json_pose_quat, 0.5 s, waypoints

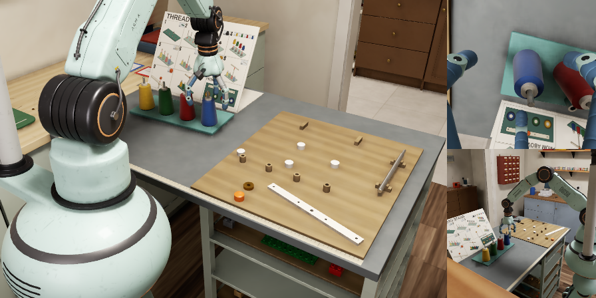R 546 126 111, 0 -1 -100, 20 98 -1, 109, tips 0 -65 147, 54 31 147, -53 31 147. Base. Camera -457 -629 707, 69 49 -53, 57 -82 -2
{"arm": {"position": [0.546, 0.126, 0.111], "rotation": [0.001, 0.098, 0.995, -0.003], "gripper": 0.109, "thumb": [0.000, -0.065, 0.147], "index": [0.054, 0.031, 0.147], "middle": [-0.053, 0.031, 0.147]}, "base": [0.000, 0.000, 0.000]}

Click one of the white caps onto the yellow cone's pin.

{"arm": {"position": [0.523, 0.079, 0.110], "rotation": [0.002, 0.086, 0.996, -0.002], "gripper": 0.072, "thumb": [0.000, -0.050, 0.147], "index": [0.035, 0.020, 0.142], "middle": [-0.034, 0.019, 0.140]}}
